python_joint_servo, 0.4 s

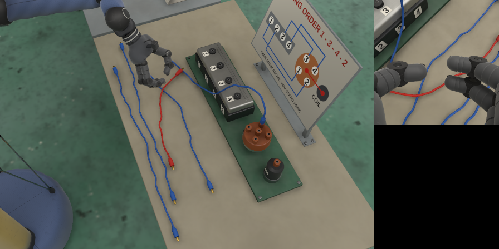R joints 41 -6 83 117 72 -34 30, 265 -805 169, -27 -53 -80, -87 48 -3, 25, tips 0 -25 159, 15 23 160, -15 23 160. Torso joints 930. Base. Camera -581 -921 1251, 52 2 -85, 3 -100 -1
arm.servo_j([0.713, -0.097, 1.448, 2.035, 1.251, -0.590, 0.530])
arm.gripper.move(0.025)
arm.move_thumb(0.000, -0.025, 0.159)
arm.move_index(0.015, 0.023, 0.160)
arm.move_middle(-0.015, 0.023, 0.160)
torso.move(0.930)
base.move(0.000, 0.000, 0.000)

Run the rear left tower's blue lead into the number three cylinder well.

arm.servo_j([0.874, -0.025, 1.478, 1.856, 1.412, -0.497, 0.580])
